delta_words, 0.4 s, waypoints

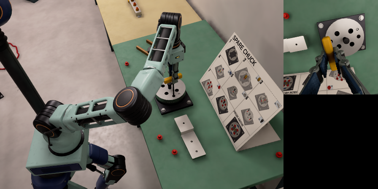R 37 831 821, 0 100 1, -35 -1 94, 17. Base. Camera 1015, -9 75 66, 99 12 0

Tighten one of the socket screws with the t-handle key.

R down 6 close 17 B500500500
